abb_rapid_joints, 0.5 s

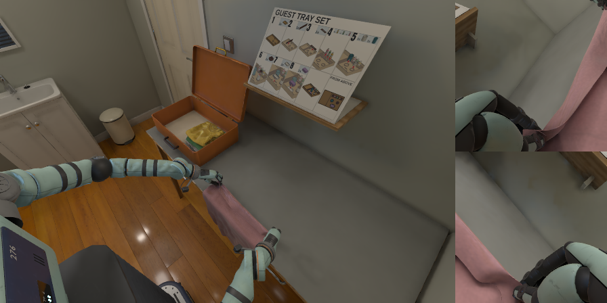R joints 26 16 -14 75 22 -43 23, 607 -190 46, 34 6 -94, 93 15 34, 0, tips 19 38 103, 18 47 106, 5 40 103. L joints 44 35 -53 65 61 -20 5, 610 144 45, 28 -19 -94, -79 51 -34, 0, tips 14 -41 102, 17 -51 107, 3 -44 105. Torso joints 328. Base. Camera 319 -344 836, 42 56 -72, 75 -65 -7
T_ROB_R: MoveAbsJ [26.3,15.6,-14.3,74.6,21.8,-42.7,23.4], vmax, fine, tool0;
T_ROB_R: g_MoveTo 0.0;
T_ROB_R: Set_thumb [18.8,38.0,102.9];
T_ROB_R: Set_index [18.0,46.8,106.1];
T_ROB_R: Set_middle [4.7,39.8,103.1];
T_ROB_L: MoveAbsJ [44.0,34.6,-52.9,65.3,61.4,-20.3,5.1], vmax, fine, tool0;
T_ROB_L: g_MoveTo 0.0;
T_ROB_L: Set_thumb [14.3,-41.3,102.3];
T_ROB_L: Set_index [16.8,-51.3,106.8];
T_ROB_L: Set_middle [3.4,-44.0,104.6];
Set_torso [328.2];
Set_base [0.0,0.0,0.0];

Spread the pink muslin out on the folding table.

T_ROB_R: MoveAbsJ [26.3,15.6,-14.3,74.6,21.8,-42.8,23.4], vmax, fine, tool0;
T_ROB_R: Set_thumb [18.8,69.9,81.3];
T_ROB_R: Set_index [15.0,19.0,89.7];
T_ROB_R: Set_middle [3.9,31.8,97.7];
T_ROB_L: MoveAbsJ [43.9,34.6,-52.8,65.3,61.3,-20.4,5.2], vmax, fine, tool0;
T_ROB_L: Set_thumb [15.0,-52.8,96.9];
T_ROB_L: Set_index [16.3,-32.1,99.1];
T_ROB_L: Set_middle [3.9,-39.0,101.8];
